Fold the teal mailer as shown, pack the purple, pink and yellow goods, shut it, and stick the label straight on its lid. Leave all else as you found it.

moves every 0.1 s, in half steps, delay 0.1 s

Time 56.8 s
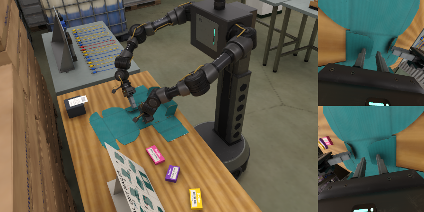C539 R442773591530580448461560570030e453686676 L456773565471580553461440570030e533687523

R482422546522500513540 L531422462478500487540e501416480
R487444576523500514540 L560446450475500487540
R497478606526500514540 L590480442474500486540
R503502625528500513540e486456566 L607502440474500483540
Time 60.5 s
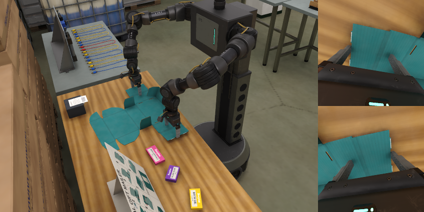C539 R443778642500600500452500588110e448671691 L500778538500600500451500587110e542671511

R507486483522500513500 L491486514478500487500
R507486483522500513500 L490486516478500487500
R511484482522500513500 L490484519478500487500
R513482478518500511500 L487482522481500490500
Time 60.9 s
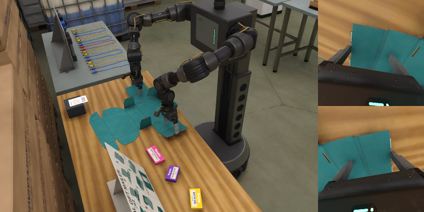C539 R443774640489597521454477585110e451669673 L499774539512597480452523585110e529668525

R516480473515498508500 L484480527485502492500
R521476466 L481478536
R524476458 L476476542
R527478449492500497500 L470480551507500505500
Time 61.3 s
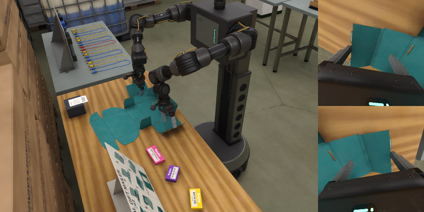C539 R446769635484594529455467583110e455666662 L496769544516594471454533583110e522666535

R527484452488500492500 L471484549512500508500
R502496496479500489500 L497496505522500513500
R475510544471500483500e457490621 L525510456530502516500
R460534567467500481500 L538536432534500518500e600512372
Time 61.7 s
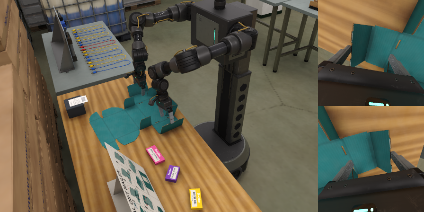C539 R447767634490598518453480586110e452664671 L496767545510598482453520586110e527664526

R465548560467500481500 L534550438534500518500
R489532523469500482500 L514530477531500518500
R509500486470500484500 L495500515529500517500
R517474471471500485500 L482474531529500517500
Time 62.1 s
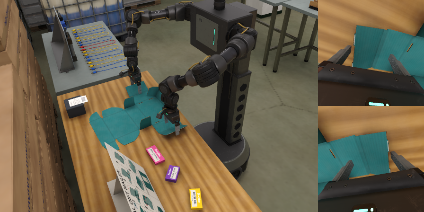C539 R444773639503600496452505587110e448668692 L499773540498600505452495587110e544668510

R516466473474500486500 L484468527526500514500
R521468466481500487500 L482470534521500511500
R524476455488500492500 L475476544511500506500
R528484446496500498500 L470482553
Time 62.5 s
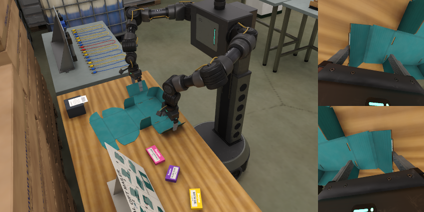C539 R447767634510598482453520586110e448667699 L496767546490598518453479586110e549668506

R532490443501500502500 L466490559499500498500
R533504444505500503500 L468504557495500497500e443496547
R532518445508500503500 L468518555493500495500
R530534447510500505500 L470532551490500495500
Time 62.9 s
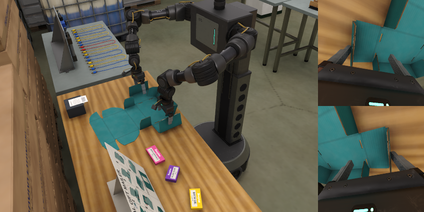C539 R453766622509598484453518586110e448667689 L489766557491598516453481586110e540667512

R525544456511500506500 L475544544489500494500
R521550466510500505500 L482550534490500495500
R514548474507500505500 L487548525492500497500
R508532488 L493532514
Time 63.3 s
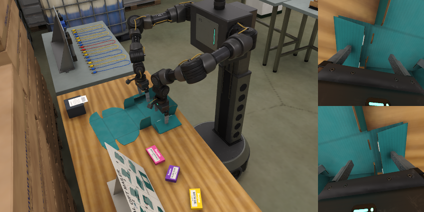C539 R458776613505600492452509587110e452674671 L485776566496600508452490587110e528674527

R503514497501500502500
L500502500500500500500
L500502500
hold
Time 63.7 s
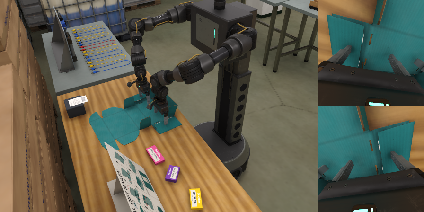C539 R459777613504600493452508587110e453675669 L484778567496600507452491587110e527675528

R498486504499500498500 L502486496501500502500
R494458511495500497500e488466532 L506458489505500503500
R487438522489500494500e481456560 L511440477511500506500
R479436537484500490500e476462588 L521438463516500510500
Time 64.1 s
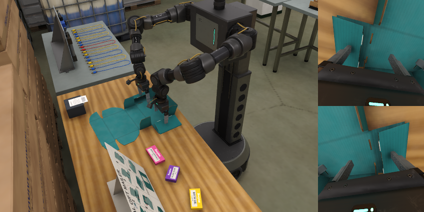C539 R458772614506599490452511587110e452672672 L485772565495599510452489587110e528672526

R474452549481500487500e478472602 L530452452521500511500
R468466557481500487500e485488610 L532466443521498511500
R463500549489500494500e493506573 L525500443
R458544531503500503500e499524511 L508542448497500497500
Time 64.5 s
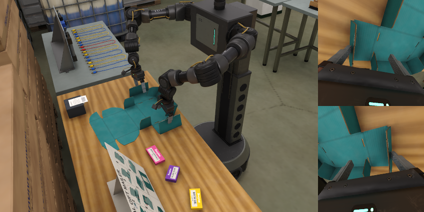C539 R452763625513597478453525585110e448666692 L491763554487597522453474584110e543667510

R464558516510500505500 L494556460491500492500
R479534503 L491534481493500495500
hold
R501496502501500502500
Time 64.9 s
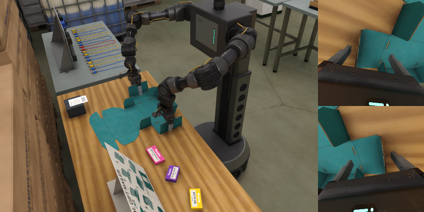C539 R446772628511598482453521585110e448671692 L490772548490598519452479585110e544671510

R504496502
hold
hold
hold
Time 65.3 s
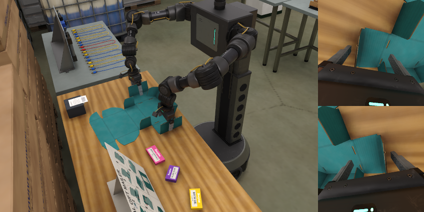C539 R446771628511598482453521586110e448670692 L490771548490598518452479585110e544671510

hold
R501500502
hold
hold
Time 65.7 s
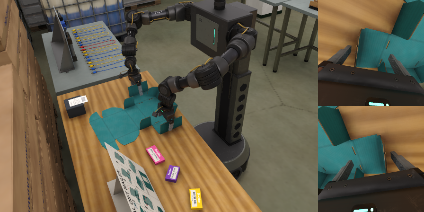C539 R446771628511598482453521586110e448671692 L490771548490598518452479585110e544671510

hold
R504518489498502501500 L491520511
R508536479 L485538519500502500500
R508540482 L488542516
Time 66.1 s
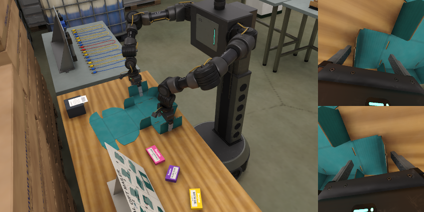C539 R447774627510598482453521586110e448671691 L489774550490598518453479585110e543672511

R503530492 L491530508
R505516493 L495516507
R508508488 L495510512
R509508486 L492508515
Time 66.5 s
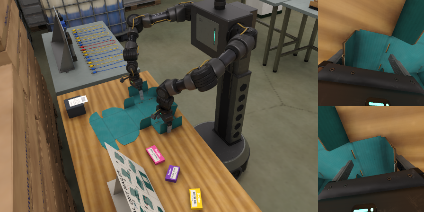C539 R447778625509598483453520586110e449676688 L488778551490598517453481586110e540676514

R508506488
R506504489 L492506512505500503500
R505502490 L494502511
R503498492 L494500511
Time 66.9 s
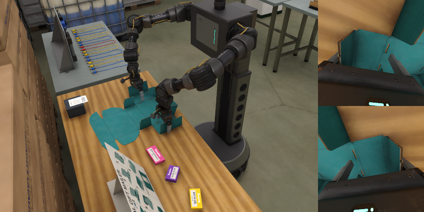C539 R448778624509598484453518586110e449676686 L487778552491598515453482586110e538676515

R503496495 L497496508
R502490496 L497492505
R503486495 L497486505
R503480495 L497480505
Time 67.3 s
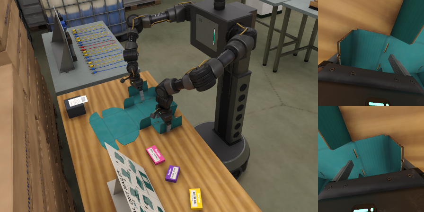C539 R448778623509598483453520586110e449676687 L487778553491598517453481586110e538676515

R505478493 L497478508
R505476490 L495476510
R506472489 L494472511
R509468486 L493468514
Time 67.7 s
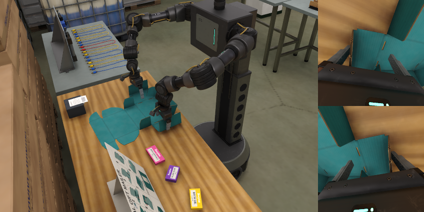C539 R448773623509598483453520586110e449673687 L487773553491598517453481586110e539673514

R510466484 L492466515e494472502
R513468481 L490466519e491474505
R511470479 L489470521
R513470475 L487470525
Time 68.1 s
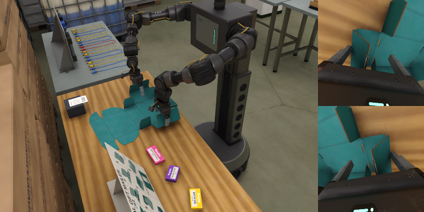C539 R450766620509598483453519586110e449668686 L485766556491598517453481586110e537667515

R514472474496500498500 L486472526
R514472474490500495500 L486472526510500505500
R514474477485500492500 L487472525516500510500
R514476477481500490500 L487478525521502511500
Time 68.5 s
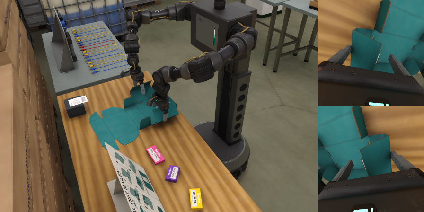C539 R452761616510597480454523586110e449666685 L483761559489597520453478585110e536665516

R514480474479498489500 L486482526521502511500
R517486471482498489500e498502515 L483488529516500510500
R513496475488500492500e500504506 L484496527514500507500
R502510496495500497500 L498510504507500502500
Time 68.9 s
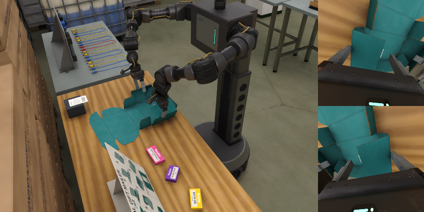C539 R454756612516594470455534583110e448665689 L481756564483594529455466583110e540665513

R487524522502500499500 L513524478502500499500
R478534538508500503500 L522534462493500495500
R478526538514500507500 L522526462488500492500
R487476525515500508500 L513474475485500492500
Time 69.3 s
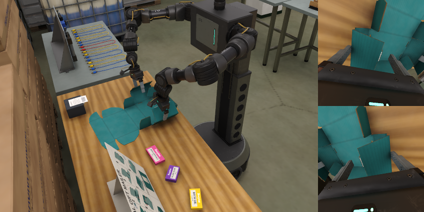C539 R451760617513596474454529584110e448666691 L484760558486596525454472584110e541666512

R497424508512500508500 L505424493489500494500e491432511
R503430500 L503432503493500495500
L504472502
hold
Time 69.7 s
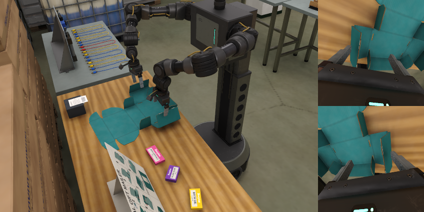C539 R451750620509598481453521586110e449658689 L485750557490598518453480586110e539657514

hold
hold
hold
R504496502
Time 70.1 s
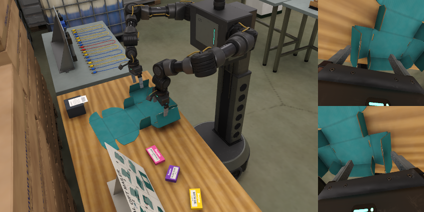C539 R450750619510598481453521586110e449658689 L485751556491598518453480586110e539657514

R504496502 L503498503
L501498502
R501500502
hold
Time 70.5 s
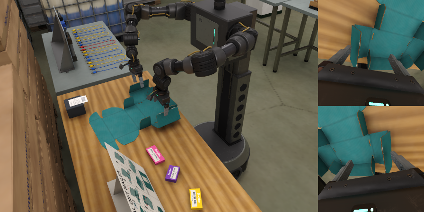C539 R451750619510598481453521586110e449657689 L485750557491598518453480586110e539657514

hold
hold
R494480487504524499500 L501476526491500505460
R486462475509550498500 L499456554482498510500
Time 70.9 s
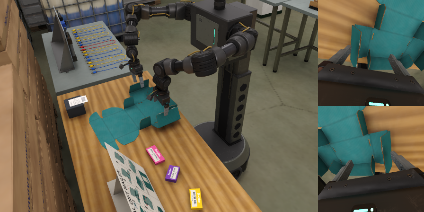C539 R451750620509598482455521587110e449657689 L485750557490598517453480586110e539657514

R479460468509560498500 L486468581479498513500
R475474469509562498500 L471500595479498513500
R467494468509562498500 L461528595481498512500
R458510465509562498500 L458546588481498512500
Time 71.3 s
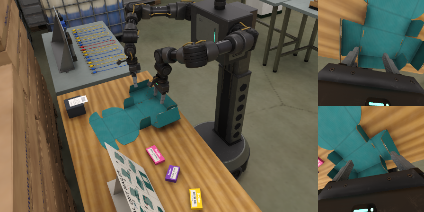C539 R446743613504599485496515599110e450655682 L482746574481598503453488587070e530652524

R457520463509562498500e514514437 L461574558481498512500e439544597
R460522463509560498500 L467594532481498512500
R466528471510560499500 L471604515482498510500
R473536478510562499500 L472600511482498510500
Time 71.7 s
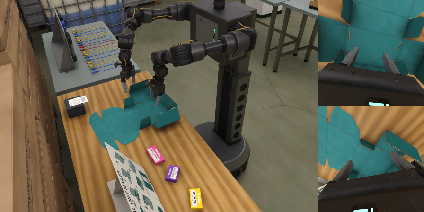C539 R437747605500600491544508589110e453659667 L473764586473596488452497588070e515666548

R481548487509562498500 L481566506
R488556495509560498500
R493560498509560498500e520542456 L500502497498500501500
R496554498508556501500e521534460 L503500497
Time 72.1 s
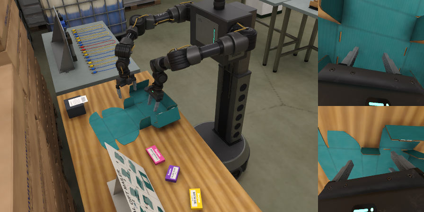C539 R434757604500600497575502566110e456667659 L471773587471594483452500588070e514672553

R499534498506536500500
hold
hold
hold
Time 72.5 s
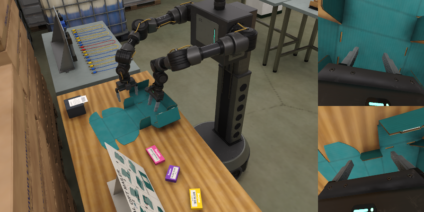C539 R433763603500600501588500548110e459672653 L471773586470594483452500588070e514672553

hold
hold
R500500500
R497500500 L497502497
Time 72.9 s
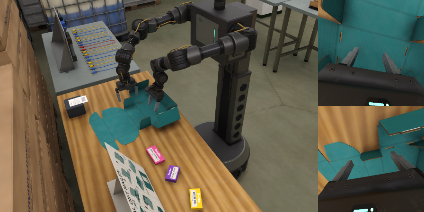C539 R433763603500600500588500548110e459672654 L471773586470594483452500588070e514672553

hold
R500500497
hold
R500500500
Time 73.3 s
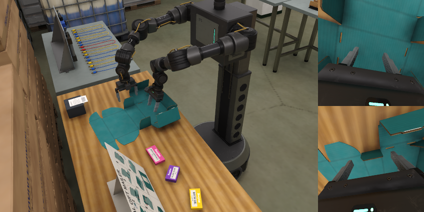C539 R433763603500600500588500548110e460672653 L471773586470594483452500588070e514673553

hold
R501506502503500497500 L502510499
R504516502506500489500 L503534497
R507526502510500484500 L502546496
